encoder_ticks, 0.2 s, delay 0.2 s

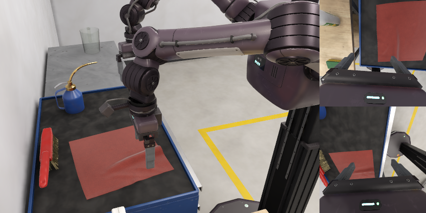R joints 137 40 -132 100 -68 38 48, 498 -215 193, -2 14 -99, -99 -13 0, 110. L joints 121 17 -125 80 -70 33 150, 564 119 146, 0 0 -100, 0 -100 0, 110. Torso joints 808. Camera 687 683 648, -24 -81 -54, -96 29 -1
3607,2502,541,3188,1269,2475,2590,110,3425,2239,624,2956,1248,2426,3751,110,808

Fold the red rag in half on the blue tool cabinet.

3612,2501,544,3185,1263,2482,2587,110,3430,2238,624,2954,1243,2432,3748,110,765
